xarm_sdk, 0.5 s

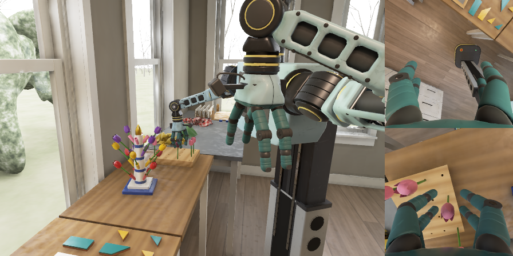R 181 -633 129, -9 9 -99, 70 71 0, 40, tips 19 -28 131, 19 28 131, -19 29 131, -19 -29 131. L 296 331 447, 0 0 -100, 0 -100 0, 112, tips 19 66 131, 19 -66 131, -19 -66 131, -19 66 131. Base. Camera 537 721 604, -29 -92 -26, -96 30 1
right.set_servo_cartesian([180.9, -632.5, 129.1, -179.9, -7.0, 135.3])
right.set_gripper_position(306)
right.move_thumb(18.6, -28.3, 131.2)
right.move_index(18.6, 28.2, 130.8)
right.move_middle(-18.6, 28.7, 130.9)
right.move_ring(-18.6, -28.8, 130.9)
left.set_servo_cartesian([296.4, 330.8, 447.2, -179.9, 0.1, 0.0])
left.set_gripper_position(850)
left.move_thumb(18.6, 66.1, 131.0)
left.move_index(18.6, -66.1, 131.0)
left.move_middle(-18.6, -66.1, 131.0)
left.move_ring(-18.6, 66.1, 131.0)
base.move(0.0, 0.0, 0.0)

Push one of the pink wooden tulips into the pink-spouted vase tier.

right.set_servo_cartesian([179.1, -634.6, 129.4, -179.9, -7.1, 134.9])
right.set_gripper_position(310)
right.move_thumb(18.2, -28.0, 130.6)
right.move_index(18.6, 28.5, 130.9)
right.move_middle(-18.6, 16.7, 130.9)
right.move_ring(-18.6, -16.8, 131.0)
left.set_servo_cartesian([296.6, 330.7, 447.2, -179.9, 0.1, 0.0])
base.move(-0.1, 0.0, 0.0)
